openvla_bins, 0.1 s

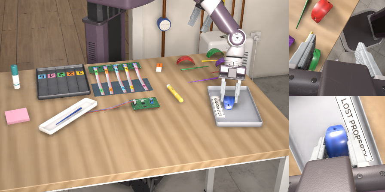R 311 11 1673, -11 99 5, -98 -12 17, 39. L 234 -307 2002, -42 88 20, -55 -42 72, 78. Camera 879, 1 -86 -50

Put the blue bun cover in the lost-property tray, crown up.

128 128 128 128 128 128 153 128 128 128 128 128 128 212
